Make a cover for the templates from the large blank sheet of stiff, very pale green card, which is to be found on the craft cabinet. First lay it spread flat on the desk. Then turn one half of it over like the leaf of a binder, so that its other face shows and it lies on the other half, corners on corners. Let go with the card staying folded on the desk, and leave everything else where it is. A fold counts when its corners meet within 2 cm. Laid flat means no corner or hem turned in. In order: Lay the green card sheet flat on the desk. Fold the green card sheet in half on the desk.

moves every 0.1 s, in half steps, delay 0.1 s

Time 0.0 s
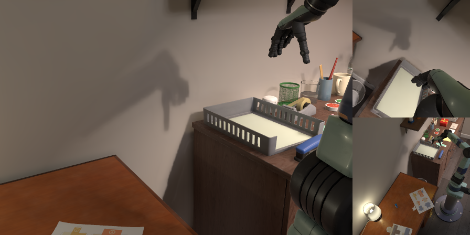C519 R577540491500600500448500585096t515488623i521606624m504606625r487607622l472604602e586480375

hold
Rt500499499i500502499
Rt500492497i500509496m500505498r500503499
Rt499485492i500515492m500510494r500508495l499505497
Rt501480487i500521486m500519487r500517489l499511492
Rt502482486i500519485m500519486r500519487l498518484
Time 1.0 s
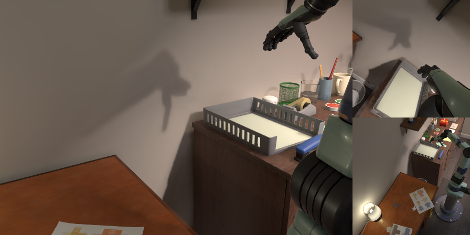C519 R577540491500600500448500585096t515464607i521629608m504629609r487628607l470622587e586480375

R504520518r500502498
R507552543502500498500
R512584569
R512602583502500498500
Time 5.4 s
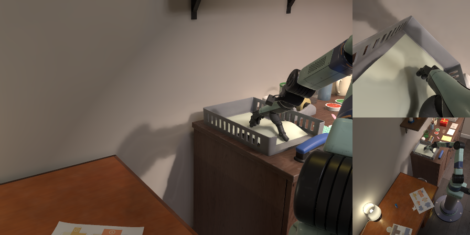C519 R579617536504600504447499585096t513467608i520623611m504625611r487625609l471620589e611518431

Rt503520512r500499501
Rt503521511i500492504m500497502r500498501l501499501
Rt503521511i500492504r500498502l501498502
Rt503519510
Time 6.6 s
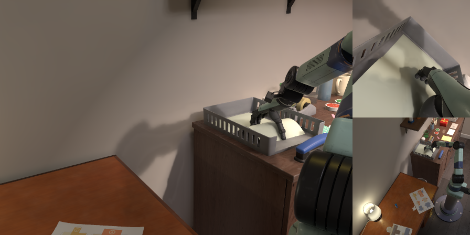C519 R579615536505600502448501585096t513477616i520617615m504620614r488620613l472616593e609517431

R493484511515498510500t502512505i500495503m500497502r500497502l500497502
R493482511516500512500t501511504i500495503m500497502l500497502
R491482511517500512500t501509503i500495503m500497502r500497502l500498502
R493482509517500512500t500508502i500495503m500497502r500497502l500498502
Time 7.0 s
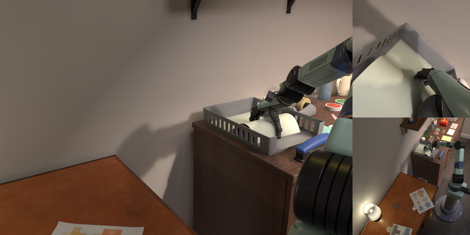C519 R577612538500600510447492585096t515489622i520612619m504616617r488616616l472612596e613518429

R493484509519500512500t500507501i500495502m500496502r500497502l500497502
R497484506519500512500t500507501i500494503m500496503r500496502l500496503
R496486504520500514500t500506500i500494502m500496502r500496502l500496502
R496488504520500514500t500506501i500494503m500496502l500497502
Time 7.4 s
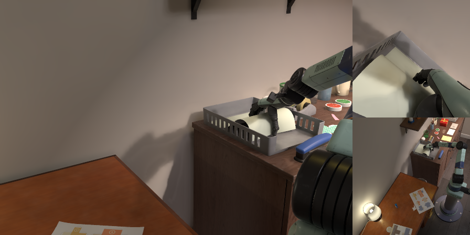C519 R576610540495598518448482584096t515496623i520609621m504612620r488613618l472610598e619521427

R498488504519500512500t500505501i500495502r500497502l500497502
Rt500504501i500495502m500497502
Rt500509503i500491504m500493504r500493502l500495503
hold
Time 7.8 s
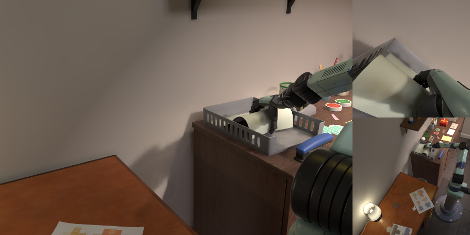C519 R575608541488595529450469581089t515502624i520603623m504608622r488609621l472606601e626526424

Rt500508502i500493503
Rt500509501i500492502m500491501r500494500l501495503
Rt500501500i500494500m500494500r500492500l501494503
Rt500495500i500498500m500497500
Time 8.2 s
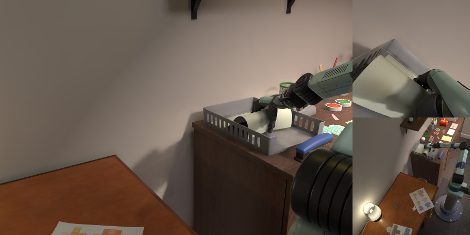C519 R575607541488594530450468580076t515508627i520598627m504602626r488603622l472602603e627527423

Rt500492499i500501499r500496500l500496502
Rt500493498i500502499r500498500
Rt500495499m500501500
Rt500496499i500501500
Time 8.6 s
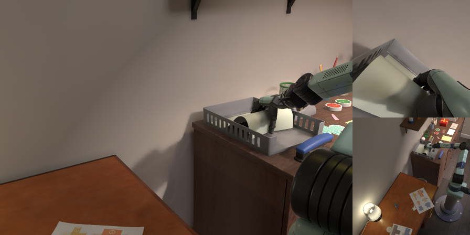C519 R575607541488595530450468580080t515502626i521596626m504597626r488595622l472595607e627527423

R504494496504500504500t500497500m500502500r500501500l500501500
R505486491509500505500t500497500i500501500m500501500r500503500l500503499
R509476487511500507500i500501500r500502500l500502499
R507468487511500507500t500505500i500498500m500499499r500498500l501500500
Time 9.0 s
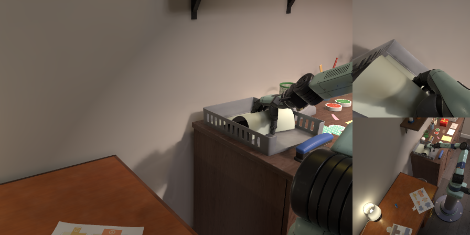C519 R576607541487594532450466580089t515495625i521599626m504599626r488596622l472595607e628527422

R509458487509500507500t500509501i500496501m500498500l500499501
R507448487507500505500
R507436487504500504500m500498500
R509428489504500502500
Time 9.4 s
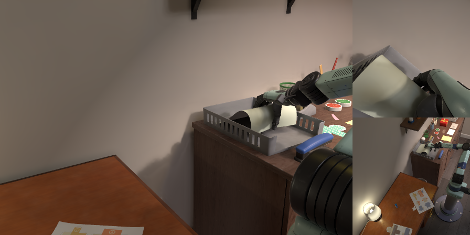C519 R577601539483591537452460578082t515500625i521597626m504597626r488595622l473594607e633528417

R507424489t500503500i500498500r500499500l500501500
R509426489502500502500
R505444491t500502500r500498500
Rt500500499m500499500l500499500
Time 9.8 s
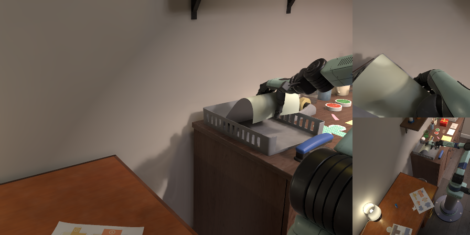C519 R578589537483591539452458577079t515502625i521596626m504596625r488594622l473594607e632523412

Rt500499500r500498500
Rt500498500r500498500
Rt500499500i500500499r500497500l500499501
hold
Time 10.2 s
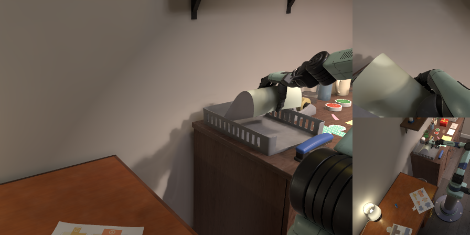C519 R578585536482590539452458577081t515500625i521596626m504595625r488593622l473593607e632521411

hold
Rt500501500
hold
hold
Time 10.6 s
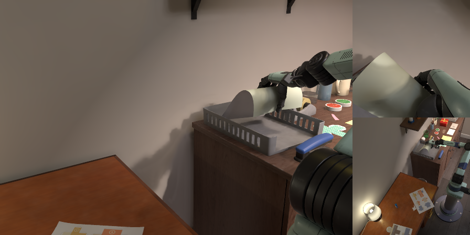C519 R578585536482590539452458577082t515499625i521596625m504595625r488591622l473592608e632521411

Rt500501500
hold
R498490498500498500500
R487454491500490500500
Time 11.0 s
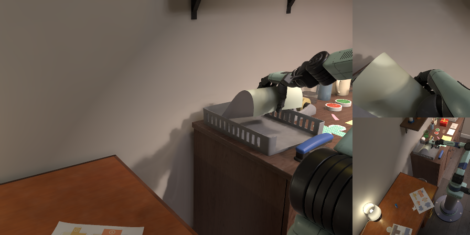C519 R578585536482590539452458577082t515498625i521596625m504595625r488591622l473592608e632521411

R474416483500482500500t500501500
R457396475500474500500
R442402466500470500500
R421428457500464500500
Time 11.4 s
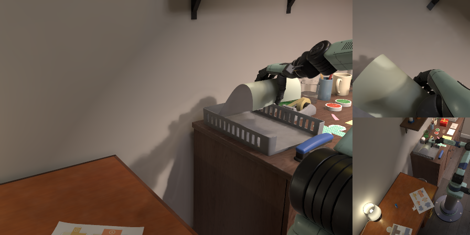C519 R575576534479590537447458573082t515498624i521596625m504595625r488591622l473592608e631518408

R404458449500460500500
R387482445500456500500
R379496441500454500500
R374502440500454502500
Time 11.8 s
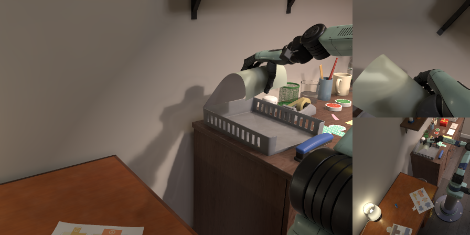C519 R561567527473591532433458561082t515498624i521596625m504595625r488591622l473592608e631518408

R372504438500454502500
R372504436500454502500
R372504436500454500500
R372504438500454500500
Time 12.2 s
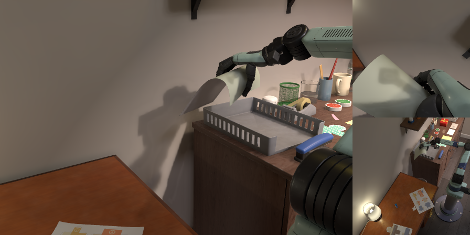C519 R541567517465590525420458542082t515498624i521596625m504595625r488591622l473592608e630522414

R372504438498454500500
R370504438498454500500
R370504438500454500500
R370504438500454500500e448530572
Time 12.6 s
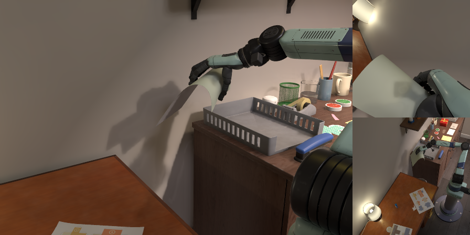C519 R520568507460591515412458521082t515498624i521596625m504595625r488591622l473592608e626525423

R370504440500454500500
R370504438500454500500
R370504438500454500500
R370504438500456502500
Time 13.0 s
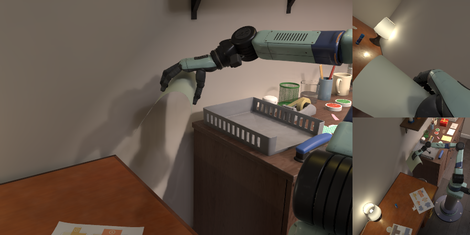C519 R500568497458591505409458499082t515498624i521596625m504595625r488591622l473592608e617529435

R372506440500456502500
R377514442498456502500
R383524447500456500500
R394544452500460500500
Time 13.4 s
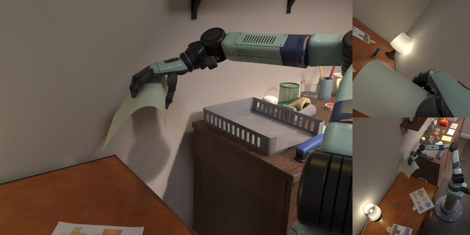C519 R480569488458590495412458477082t515498624i521596625m504595625r488591622l473592608e603533446

R405564461500466500500
R420588471500474500500
R433608477500478500500
R442622485500480500500e438582537
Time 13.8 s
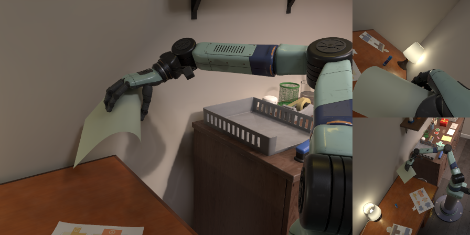C519 R464578480460591486419458460082t515498624i521596625m504595625r488591622l473592608e588540455

R450628488500482500500
R467614492
R483596494
R496580498
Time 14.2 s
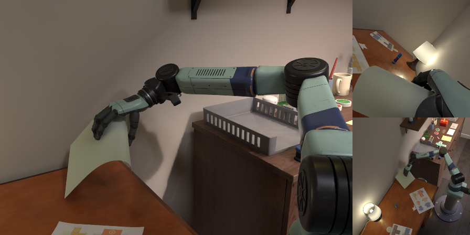C519 R455597478462590482423458452082t515498624i521596625m504595625r488591622l473592608e579553460

R498572500
R500568500500498500500
R500562500498498500500
R500554500498498498500
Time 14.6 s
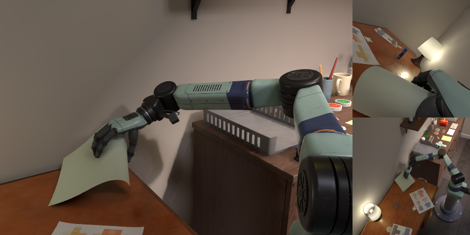C519 R455609478462591482424458451082t515498624i521596625m504595625r488591622l473592608e577559461

R500546500496498496500
R500540502495498494500
R500532502493496495500
R498520502
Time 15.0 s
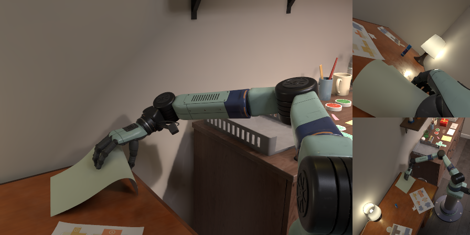C519 R455617478463591479424458451082t515498624i521596625m504595625r488591622l473592608e576564462

R498510500
R500504500
hold
hold
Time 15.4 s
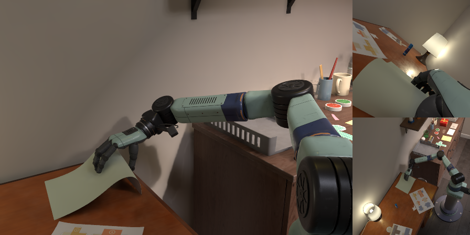C519 R455620478465591477424458451082t515498624i521596625m504595625r488591622l473592608e574565462

R500500500
R498498498500500502500t500501500r499500500l500501500
R494496497498500504500t500498500i500502500m500503500r500505500l500504498
R491494495497500506500t500492499i500507500m500509500r500512500l500508496
R491494495497500506500t500496500i500504500m500506500r500509500l500507497
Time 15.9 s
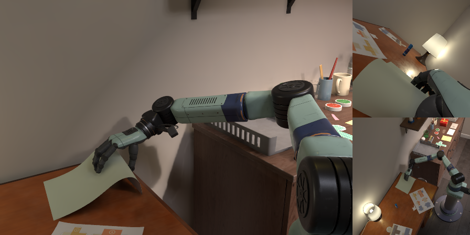C519 R454619478464590477424457451086t515496624i521598625m504597625r487594622l473593608e574566462

R491494495497500506500t500489497i501510497m500512498r500512498l499513493
R491496495496500504500t500495499i500504499m500505500r500506500l499508496
R491498493494500505500t500489495i500511495m500510496r500512496l499512492
R491498493494500505500i500507496m500507496r500509496
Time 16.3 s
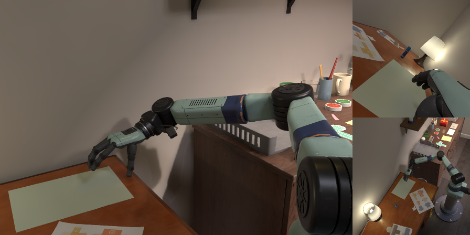C519 R453618477461589475426454452096t515485622i521608623m504608625r487607621l473603603e574567463

R491498493497500506500t499492495i500508495m500509495r500508495l500508494
R491498493497500506500t500500499i501505497m500501499r500501499l499505496
R489498493497500506500t500496498i500510493m500507496r500507495l499510492
R489498493497500506500t502497498i500502498m500498501r500499501l499503498
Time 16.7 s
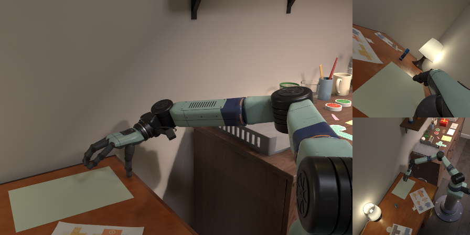C519 R451618476458587473427450453096t515479619i521612622m504615620r487615617l473609599e574569463

R489498493496500504500t500493495i500510491m500509493r500510493l499509492
R489496493t499496497i500504496m500503497r500504497l500504496
R487492493502500496500t497493494i500510492m500509492r500507494l498508491
R487488493507500489500t500496496i500504497m500504497l499504496
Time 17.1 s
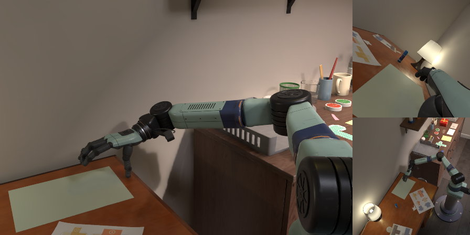C519 R449618475456585471428448454096t515473615i521621614m504622615r487623612l472617593e573571463

R489484493514500480500
R491484493519500472500t501504502i500496503m500497503r500498502l500499501e473424495
R496486496522500467500t500502502i500499501m501500500r500497503
R500490500522500465500t500501501i500496503m500496503r500496503l501495504
